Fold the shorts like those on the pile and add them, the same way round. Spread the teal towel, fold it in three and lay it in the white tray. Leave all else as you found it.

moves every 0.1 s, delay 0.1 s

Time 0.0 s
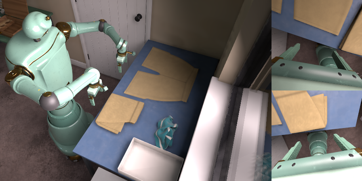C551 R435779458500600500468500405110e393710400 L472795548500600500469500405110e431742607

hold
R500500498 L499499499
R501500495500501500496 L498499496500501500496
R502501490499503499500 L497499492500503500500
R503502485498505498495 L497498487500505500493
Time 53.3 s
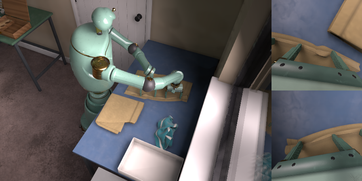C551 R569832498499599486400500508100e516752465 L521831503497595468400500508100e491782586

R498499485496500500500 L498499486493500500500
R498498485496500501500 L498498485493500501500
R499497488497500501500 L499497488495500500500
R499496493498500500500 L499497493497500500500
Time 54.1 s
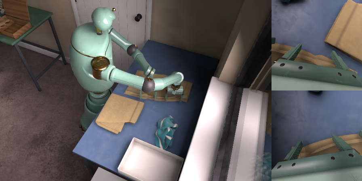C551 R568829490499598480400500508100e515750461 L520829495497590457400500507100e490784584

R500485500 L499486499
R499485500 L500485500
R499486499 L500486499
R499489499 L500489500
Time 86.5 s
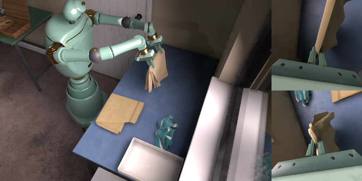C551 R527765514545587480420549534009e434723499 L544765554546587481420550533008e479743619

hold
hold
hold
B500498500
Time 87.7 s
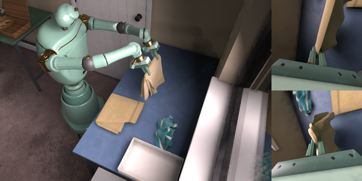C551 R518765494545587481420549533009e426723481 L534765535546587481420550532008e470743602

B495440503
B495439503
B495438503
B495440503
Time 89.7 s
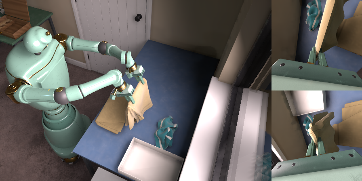C551 R493765437546587482419550531009e401723419 L508765478547587482419550530008e442743541

hold
hold
hold
hold
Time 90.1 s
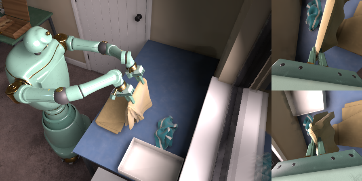C551 R493765437546587482419550531009e401723420 L508765478547587482419550530008e442743541

hold
hold
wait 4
R500499500 L500499500
R502499499500500499500 L502499499500500499500
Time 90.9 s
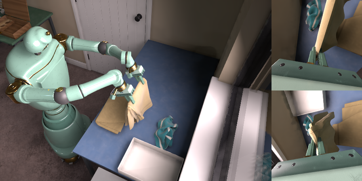C551 R493765437546587482419550531009e401723420 L509765478547587482419550530008e442743541

R505499498499500498500 L505498498499500498500
R508498497499500497500 L508498497499500497500
R511498496498500496500 L511498495499500496500
R513498494498500496500 L513498494498500496500
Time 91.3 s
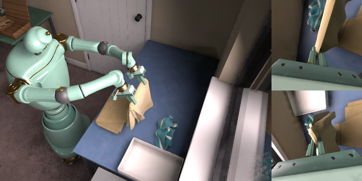C551 R496765436548585481420552531009e401724421 L512765477549585482420552530008e442743540

R515499493498500495500 L514498493498500495500
R516499494498499494500 L516499493498500494500
R516499493497499492500 L515499493497500493500
R515499494497500492500 L514500494497500492500
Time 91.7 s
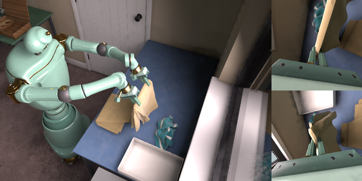C551 R503765433554581479424558529008e403727425 L518765474555581479424559529008e441742536

R511500495497500492500 L511501496497500491500
R507501497497500492500 L506502497497501492500
R501507499498500494500 L500507499498500495500
R495514502 L495514501499500498500
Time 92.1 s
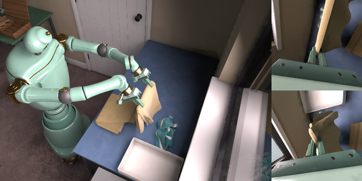C551 R507766432563574476431568526008e403729425 L523766472563574476431568526008e441744536

R491520503 L492519503
R490522504 L490522504
R489521505500500501500 L489521504
R488520504501500502500 L488520504500500501500
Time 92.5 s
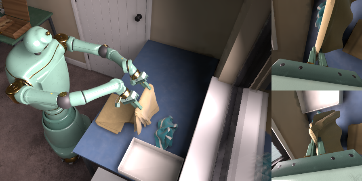C551 R504775433564573476432568526008e402732419 L519775474564573476432568526008e441751541

R488519505 L488519505
R487518505501500501500 L487519505500500502500
R486516505500500501500 L486517506
R485514505500500502500 L485514506501500502500
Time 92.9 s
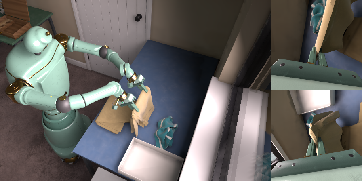C551 R499783435562575476430567527008e401735414 L514783476562574476430567526008e441758547

R483510506501500502500 L484510507
R481507507501500502500 L482507507501500502500
R480504508501500502500 L480504508e500502514
R479503509 L479503508501501502500
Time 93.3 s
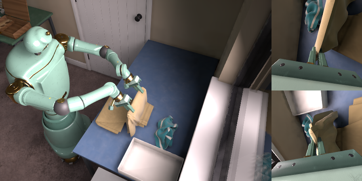C551 R492788437560576477429565527008e400735410 L507788478561576477429565527008e440762552

R478502508500500502500 L478503509
R478503508500500503500 L478504509501500502500
R479504508501500502500 L479504508501500503500
R480506508501500502500 L480505508
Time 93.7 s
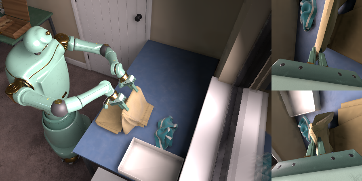C551 R482789441558578478427562528008e398733406 L498790482559578478427563528008e440763559

R481507507 L481507507500500502500
R482508507 L482509508
R482511507501500501500 L482511507501500501500
R482513507501500502500 L483512507501500501500
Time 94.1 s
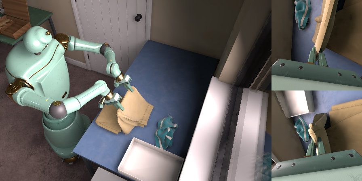C551 R474793444557579479426561528008e396732404 L490793485557579478426561528008e439766564

R482513506 L483513506
R483513506500500501500 L483513507500500501500
R483513507 L483514507501500502500
R484513507500500501500 L483514507
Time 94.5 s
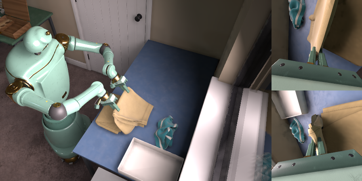C551 R467799447556580479425559529008e396734402 L482799487556580479425560528008e437769568

R484513506 L484513506
R484513506500500501500 L485514506500500501500
R484514506 L485514506
R485515506 L484515506
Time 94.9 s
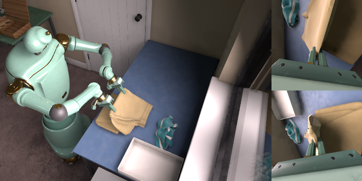C551 R460805449555581479424558529008e396736402 L476806490555581479424559529008e435772571

R485515506501500501500e502502503 L485514506500500501500
R485515506e502501503 L485515506
R485514505 L485515506501500501500
R485514505500500501500 L485514506
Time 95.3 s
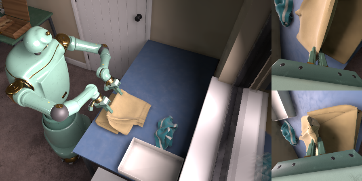C551 R454812452554582480424558529008e396738403 L470812493554582479424558529008e432776575

R486513505 L486512505
R487512505 L488512505
R489510505 L489511504
R490509504 L490509504
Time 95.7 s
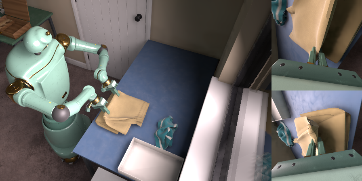C551 R449818454553582480423557529008e397741404 L464818495554582480423557529008e430779577

R491508504 L491508504
R492507503 L492507503
R494505502 L494505502
R495503501 L495503502
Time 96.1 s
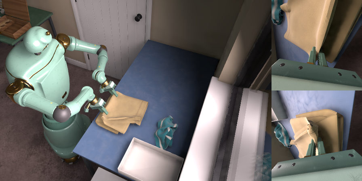C551 R445822455553582480423557529008e398743405 L461822496554582480423557529008e428781579

R496502501 L496502501
L497502501
R499500501
hold
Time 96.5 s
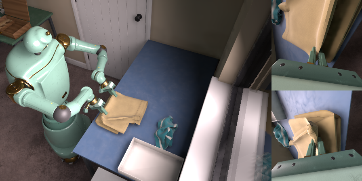C551 R444823455553582480423557529008e398744405 L460823496554582480423557529008e427782579

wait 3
R498500501 L498500501
R496501501 L496500501
R494502502500500499500 L494501502
R493502502 L493502502499500500500
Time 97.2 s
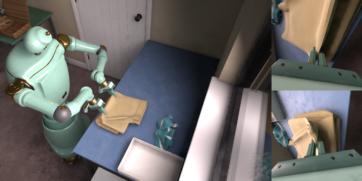C551 R443823456554582480423557529008e398744405 L459823496554582480424557529008e427782579

R492502502499500499500 L492503503
R492503502e503496506 L492503503
R492503503e504493508 L492503503500500499500
R492502503500500500500e503494506 L493503503
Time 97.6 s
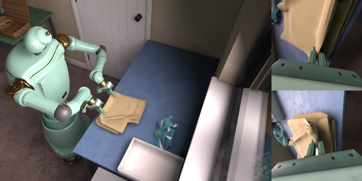C551 R440825457555581479424559528009e398744406 L456824497554581479424558529008e426783581

R493501502e502496505 L494502502
R495502501e502497504 L495502501
R497501500500500500500
L498501501
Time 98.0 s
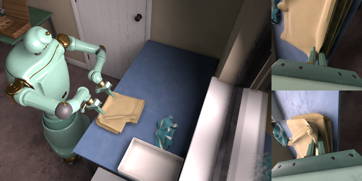C551 R438826457555581479424559529009e399742409 L454825498555581479425559529008e425784581

hold
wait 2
L500499500500500500500
hold
hold
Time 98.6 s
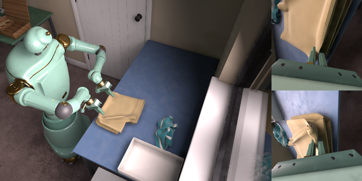C551 R438825457555581479425559529009e399742409 L454825498555581479425559529008e425784582

hold
R499500500500500500517 L499500500500500500518
hold
hold
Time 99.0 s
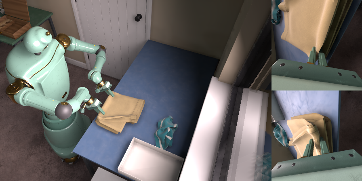C551 R438825457556580479425560529025e399742409 L454825498556580479425560529021e425784582

hold
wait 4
R498500501 L497502501500500501500
R496500502 L494502502
R492499503 L490502504500500502500
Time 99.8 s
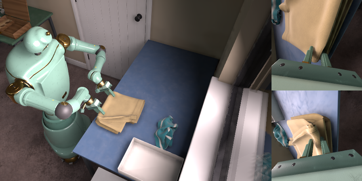C551 R438826457555581479425559529025e400742409 L454825498556580478425560528025e425784582

R489497505 L486501506
R487495506e503492507 L485500507501499502500
R486494506500501501500 L484499507
R484493507500501502500 L483495507501500502500
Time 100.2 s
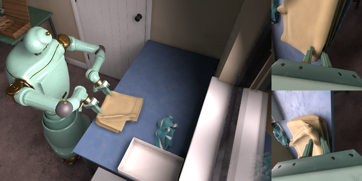C551 R433824459555581479424559529026e400740410 L448825500554581479424558528026e424785583

R483491507500500502500 L482492507501500503500
R484490506501500503500 L484490506501500503500
R486489505501500503503 L487488505502500503503
R491488504501500504500 L492487503502500504500
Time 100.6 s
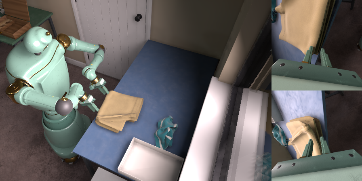C551 R426820462552583480422556530026e401737412 L441821503551583480422555529026e423785585

R496487502502500504503 L496486501502500504504
R498486501502500505500 L498486501502500505500
R499485500502500505503 L498485500502500505503
R499484501502500505500 L499484501502500505500
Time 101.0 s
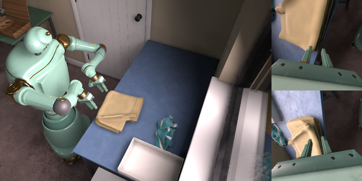C551 R424815463547587482419550531034e399733410 L439815504546587482418549531035e426782583

R498483501502500505503 L499483501502500505503
R498482501502500505500 L499481501503500505500
R499481500502500505500 L499481500503500505500
R499483500502500505500 L500483500502500505500
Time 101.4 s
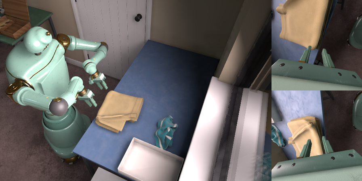C551 R423807463540590485415543532037e397729406 L439807504539591485415542532038e430776581

R499485500502500504503 L500486500501500504500
R499489501 L499489501501500502500
R499493500500500501500 L499493500501500501503
L499497500
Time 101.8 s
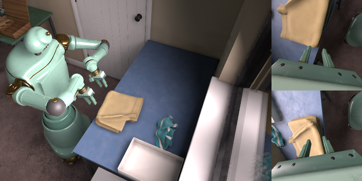C551 R423801463536592487413538533040e395726403 L439802504535593486413537533038e434769580

R500499500 L500499500
hold
hold
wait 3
B502500500
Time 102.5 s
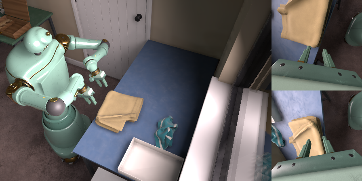C551 R423801463535593486413538533040e395725403 L439802504534593487413537533041e434768579

B505500500
L500500500 B508501500
B511501500
B514501500
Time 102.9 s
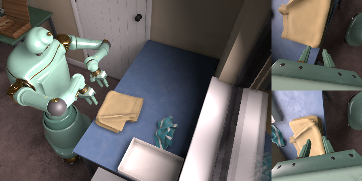C551 R426801463535593487413538533040e397725403 L441802503534593487413537533041e436768579

B516501500
B517501499
B519501499
B522502500
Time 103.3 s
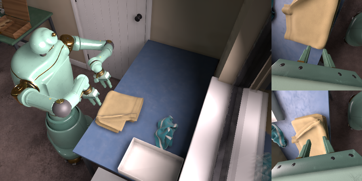C551 R433801461535593486413538533040e403725401 L448802501534593487413537533041e443768577

B524502500
B524502500
B525502500
B526502500
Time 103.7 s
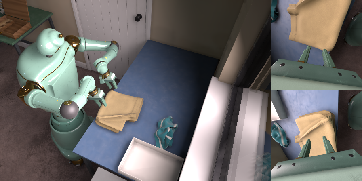C551 R443801458535593486413538533040e413725399 L458802499534593487413537533041e453768575

B527502499
B527502499
B527502500
B527502500
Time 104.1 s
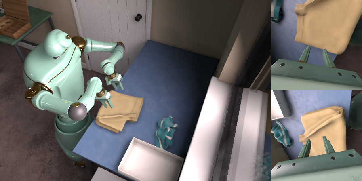C551 R454801455535593486413538533040e424725396 L469802496534593487413537533041e464768572

B526501500
B526501500
B525502499
B523502499
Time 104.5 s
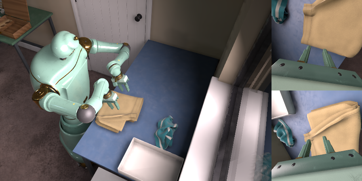C551 R465801452535593486414538533040e435725393 L480802493534593487413537533041e475768569

B521502500
B519501500
B517501500
B515501500
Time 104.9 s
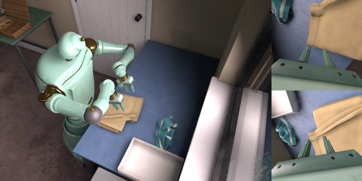C551 R474801450535593486414538533040e444725391 L489802491534593487413537533041e484768567

B513501500
B510501500
B507501500
B505500500
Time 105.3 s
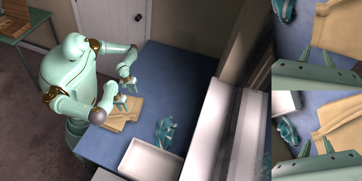C551 R479801449535593486413538533040e450725389 L494802489534593487413537533041e490768565

hold
hold
hold
hold
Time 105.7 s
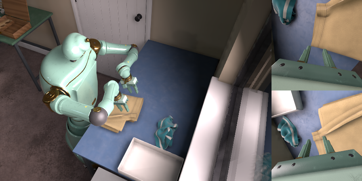C551 R479801449535593486414538533040e451725389 L495802489534593487413537533041e491768565

hold
R501500498500501500500 L502500498
R503499496501502500500 L504499495499500499500
R506499492502504500500 L508500491499501497500
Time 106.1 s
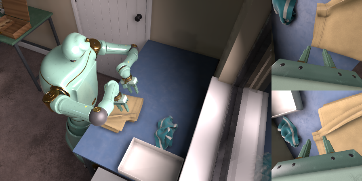C551 R480801448535593486414538534040e451725389 L496802489534593486413537533041e491768565

R509499488503506499500 L512500487498502495503
R513499484504509499500 L516501483497502494500
R516499481505511499500 L520501479497502493500
R517499480506512499500 L521502477496502492500
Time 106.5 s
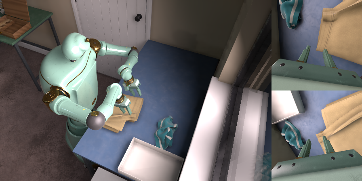C551 R485801443534593487418536545040e448727384 L502802483540590483417544534044e491771561

R518499479506512499500 L522503476496502492503
R519499480506512498500 L522504478496503492500
R520499481506513498500 L521504479495503491500
R520500483506513499500 L519504480495503491500
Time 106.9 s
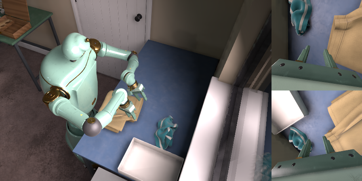C551 R493801434534594490429532563040e444730377 L512804473550584477424555535047e490777555

R520500484506512499500 L518504481496503491503
R520499486506512498500 L517506483496503492500
R521499487506513498500 L517506484495503492500
R521500488506513499500 L515506485495503493500
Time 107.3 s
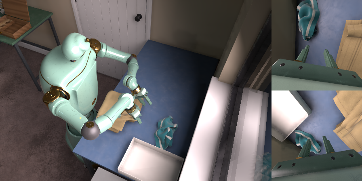C551 R502801427533594492443527578040e442734374 L520807465558576470432565534050e488781552

R521501489506513500500 L514508486496503494500
R521502490506513500500 L513510486496504494500
R521502490506512499500 L513511487496504494500
R521502490506512499500 L512512488496504494500
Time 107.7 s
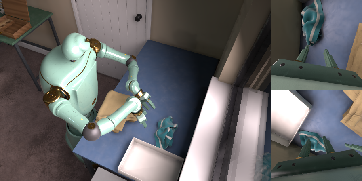C551 R512802422531595495460519590040e443738375 L526811459563569464440573534050e487783550

R521503491507512499500 L511513488496504494500
R521504491507513499500 L511514489496504494500
R520505491506513500500 L510515490496504495500
R520505492505512500500 L508515491496503495500
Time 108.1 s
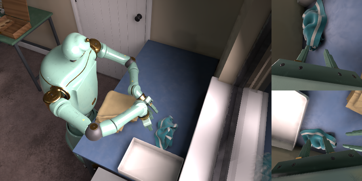C551 R521803418531595498478509597040e445742377 L532817454566561457449579533050e486785549

R518505494505511499500 L507515493497503495500
R515503495505509499500 L505513495497503496500
R511503496504507500500 L504510496498503497500
R508502498502505499500 L502507498498502498500
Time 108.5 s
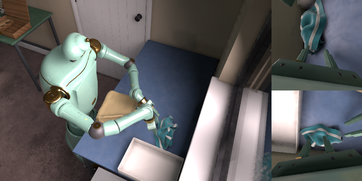C551 R529806415530595501493501600040e448745381 L535823451568555451455584532050e484788548

R505500499501503499500 L501504499
R502499499 L500501500499500499500
hold
hold
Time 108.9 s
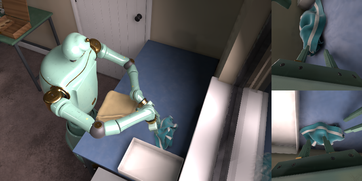C551 R531806415531595501497500600040e449746383 L536825451568553450457585531050e484789548

hold
L501500499
L503500499
L506500498
L508500496
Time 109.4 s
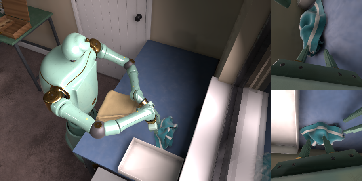C551 R531806415531595501497500600040e449746383 L537825450569553450457585531050e484789548

L509501495501500500500
L509500496
L508499496
L508500495
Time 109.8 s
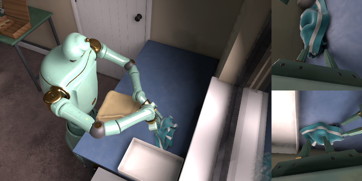C551 R531806415531595501497500600040e449746383 L541825448569553450457585532050e485788545

L508500495
L509499494
L508498494
L507499494
